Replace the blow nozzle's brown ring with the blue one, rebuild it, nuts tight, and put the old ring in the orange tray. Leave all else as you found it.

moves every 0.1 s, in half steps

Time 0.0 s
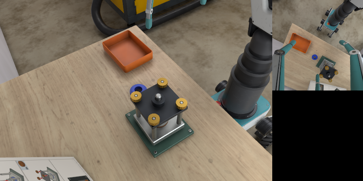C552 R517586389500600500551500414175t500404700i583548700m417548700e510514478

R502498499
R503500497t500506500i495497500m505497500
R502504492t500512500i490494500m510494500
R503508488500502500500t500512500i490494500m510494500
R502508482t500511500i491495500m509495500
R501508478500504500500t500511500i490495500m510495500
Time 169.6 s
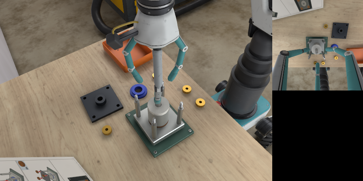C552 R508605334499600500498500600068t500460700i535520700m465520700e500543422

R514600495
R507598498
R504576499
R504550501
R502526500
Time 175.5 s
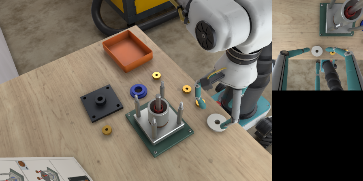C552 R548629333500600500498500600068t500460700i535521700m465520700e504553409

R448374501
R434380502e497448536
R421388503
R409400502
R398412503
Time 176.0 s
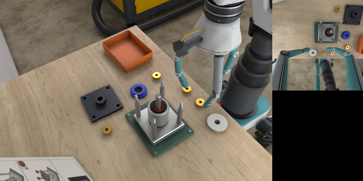C552 R532606333500600500498500600068t500460700i535521700m465520700e503542416

R388430503500500500500
R384450502
R396484503
R419520502
R448560501
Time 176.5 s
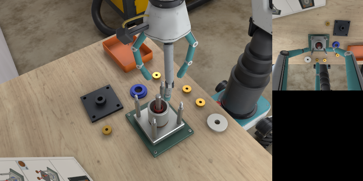C552 R511601334501600500498500600068t500460700i535521700m465520700e501542421

R473594499
R492612500
R500614500
R504594499
R504566499
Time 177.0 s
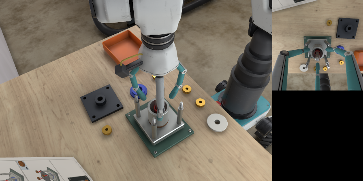C552 R509622334500600500498500600068t500460700i535521700m465520700e497552422

R504540499
hold
hold
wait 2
Rt500504500i497498500m503498500
Rt500509500i492495500m508495500
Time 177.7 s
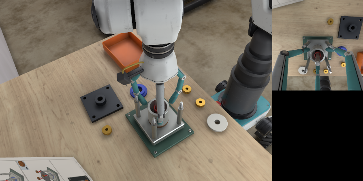C552 R509626334500600500498500600067t500461700i534520700m465520700e496555422

Rt500502499i497498499m503498499
Rt500507498i491495498m509495498
Rt500503500i497498500m503499500
Ri501500500m504498500
Rt500501500i497498499
Rt500505499i491495498m509495498
Rt500509497i484491496m513492496
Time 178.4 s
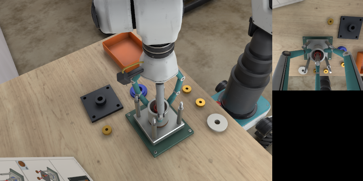C552 R509626334500600500498500600051t500468699i528516699m472516699e496555422

Rt500510497m514492496
R502496500t500509498
R502486500i486493497
R502470499
R502438499
R504408499
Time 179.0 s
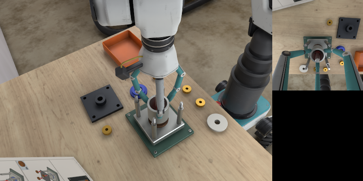C552 R509620334500600500498500600051t500468699i527516699m472516699e496553422

R504380499
R504364501e526436496
R505364503e528436497
R508378510e524444504
R515414531e509458521
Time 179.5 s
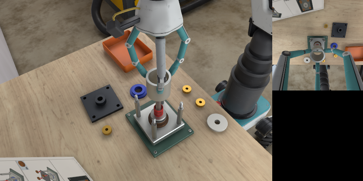C552 R509595335500600500498500600051t500468699i527516699m472516699e501541422

R523454555
R533502583
R539538600
R541566607
R542584605
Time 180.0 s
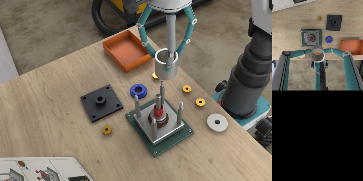C552 R516599352500600499498501600051t500468699i527516699m472516699e496540436

R541594601
R538602594
R536608587
R534614579e474554562
R528614563e480550547
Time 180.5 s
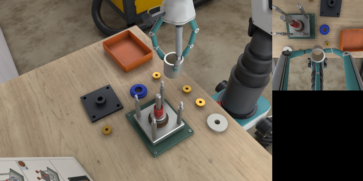C552 R522621370500600500498500600051t500468699i527516699m472516699e489549451

R521608547
R514582528
R509556513
R505528503
hold
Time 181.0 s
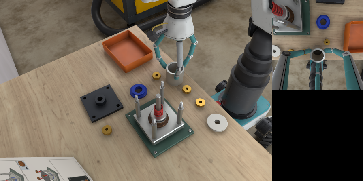C552 R524635375500600500498500600051t500468699i527516699m472516699e487557455

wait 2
Rt500506499i490495498m510495498
Rt500502500i497499500m503499500
Rt500499500i501500500m499500500
Rt500499500i501501500m499501500
Rt500498500i502501500m498501500
Rt500498500i502501500m498501500
Rt500494500i505503500m495503500
Rt500495500
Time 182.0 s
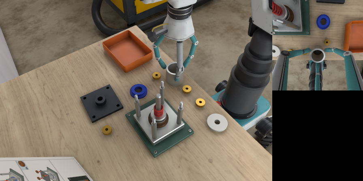C552 R524635375500600500498500600062t500462699i532519699m468518699e487557455

hold
hold
R502496499t500499501
R502490499
R502478499
R502454499
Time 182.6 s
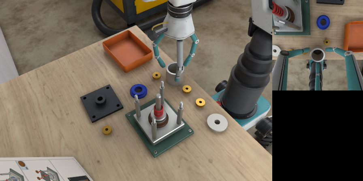C552 R524634375500600500498500600066t500460700i534520699m466519699e487556455

R500428492
R493408471i501500500
R485400447
R476404424
R470410408
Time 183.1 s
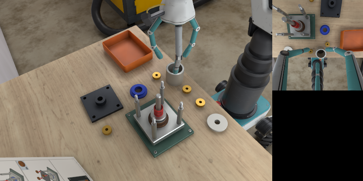C552 R521616366500600500498500600067t500460700i535520699m466519699e489549450

R466420397
R464430390e532468413
R461442383
R461456383
R465476392
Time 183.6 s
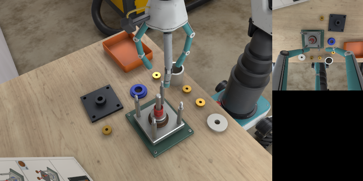C552 R513604344501600501498499600067t500460700i535520699m466519699e496543432

R471496410
R480512441
R490518467
R497514487
hold
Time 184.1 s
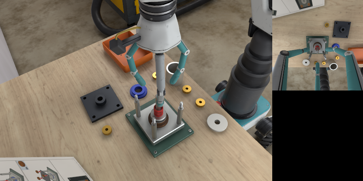C552 R509606334500600500498500600067t500460700i535520699m466519699e499545422

R502502499
hold
hold
R502502499t500501500i499500500
R504522499t500507500i495497500m505497500
R504546499t500512500i490494500m510494500
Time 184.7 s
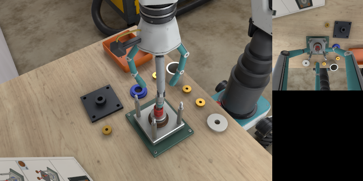C552 R509608334500600500498500600060t500464700i532518699m468518699e499546422

R502562499t500513500i490494500m510494500
R502564500t500513500i490494500m510494500
R504550499t500506500i496498500m504498500
R504536501t500504500i496498500m504498500
R504520499t500503499
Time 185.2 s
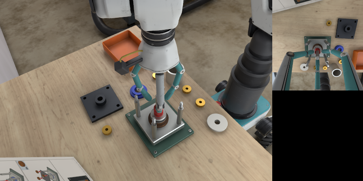C552 R509619334500600500498500600034t500478700i521512699m479512699e497551422

Rt500507498i493496498m507496498
Rt500501500i499500500m501500500
Rt500503499i495497499m505497499
R502498500t500496501i501501501m499501501
hold
Rt500503501i498499501m502499501
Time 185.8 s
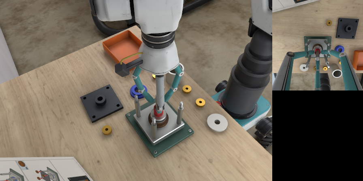C552 R509620334500600500498500600028t500479699i517510699m483510699e497552422

Rt500504500
Rt500505500i496498500m504498500
Rt500505500i496497500m504497500
Ri496497500m504497500
Rt500505500i496498500m504498500
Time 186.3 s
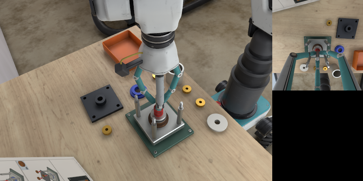C552 R509620334500600500498500600013t500488700i511506700m489506700e497552422

Rt500501500i496498500m505498500
Ri495498500m501500500
Rt500504498i495497498m505497498
Rt500509497i491494496m510494496
Rt500511496i489493494m513493494
Rt500508497i491495496m510494496
R504492499
R502484499
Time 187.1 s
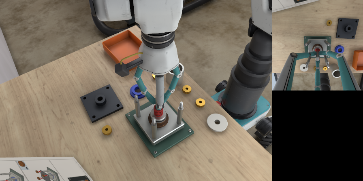C552 R509620334500600500498500600009t500489699i510505699m490506699e497552422

R504462499t500508498i490494496
R507434498m510493496
R514408495t500509497i489494495m511493495
R522386487i488493495m512492495
R539384477t500511496i487492494m513492494
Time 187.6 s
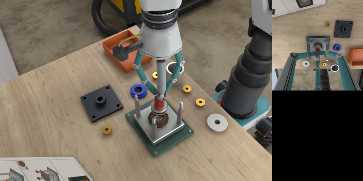C552 R510607333500600500498500600009t500489699i509505699m490505699e499546421

R558392467m514492494
R579420456
R594456445
R604498439e552492433
R604534439e545508435
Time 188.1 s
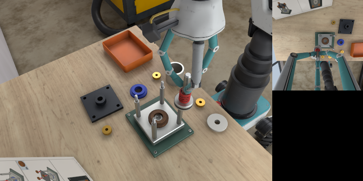C552 R525593324500600500498500600009t500490699i510505699m490506699e509539410

R597562444
R586584452
R572602458
R560614468
R545616476
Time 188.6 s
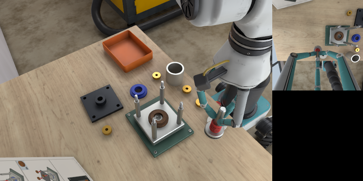C552 R541610314500600500498500600009t500490699i510505699m490506699e515545399

R533614485
R519594490
R511568497
R504538499
R504516501
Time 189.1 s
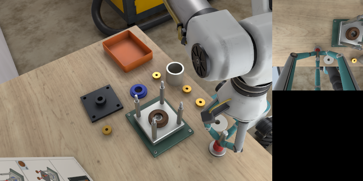C552 R545629312500600500498500600009t500490699i510505699m490506699e514554396

R502504500t500510497m513491494
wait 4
Rt500505498i493496497m507496497
Rt500499500i500500501m500500501
Ri501500500m499500500
Rt500499500i501501500m499501500
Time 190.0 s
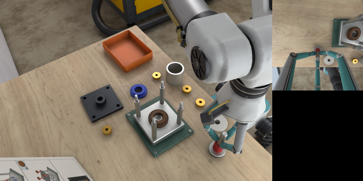C552 R545629312500600500498500600013t500488699i511506700m489506700e514555396

Rt500498500i502501499m498501499
Rt500497500m498501500
Rt500492500i507504500m493504500
Rt500487500i511507500m489507500
Rt500483500i515509500m485509500
Rt500482500i516509500m484509500
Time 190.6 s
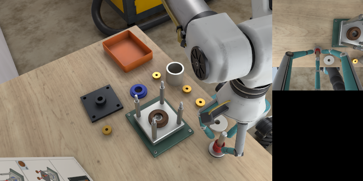C552 R545629312500600500498500600040t500473699i522513699m477513699e514555396

hold
Ri506504500
hold
hold
R502494500
R502488500
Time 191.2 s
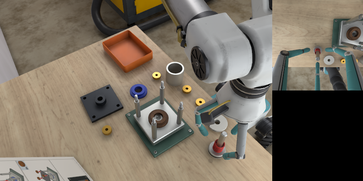C552 R545629312500600500498500600064t500461699i533519699m467519699e514555396

R502464500
R502432500
R500404502
R497388503
R478392515
